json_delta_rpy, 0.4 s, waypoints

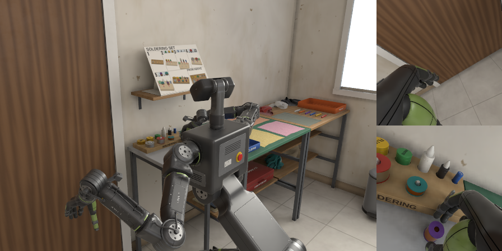R 496 -322 28, 11 15 -98, 95 -32 6, 40, tips 15 19 124, 24 74 126, 6 74 125, -10 40 66, -22 39 60. L 155 569 65, 0 0 -100, -100 0 0, 96, tips 15 12 123, 21 -106 124, 4 -106 125, -13 -107 122, -28 -104 102. Base. Camera -716 1004 711, 63 -71 -31, -75 -67 0

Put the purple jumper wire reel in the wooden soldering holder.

{"right": {"position": {"x": -0.5, "y": 0.3, "z": -5.2}, "rotation": {"roll": 0.2, "pitch": 0.8, "yaw": 0.1}, "grip": 0.32, "thumb": {"thumb_x": 0.0, "thumb_y": 3.6, "thumb_z": 0.0}, "index": {"index_x": 0.0, "index_y": -6.3, "index_z": 0.0}, "middle": {"middle_x": 0.0, "middle_y": -4.4, "middle_z": 1.0}, "ring": {"ring_x": 0.1, "ring_y": 0.4, "ring_z": -0.5}, "little": {"little_x": 0.4, "little_y": -0.2, "little_z": -0.3}}, "left": {"position": {"x": 0.7, "y": -0.4, "z": 0.3}, "rotation": {"roll": 0.1, "pitch": 0.1, "yaw": 0.0}}}
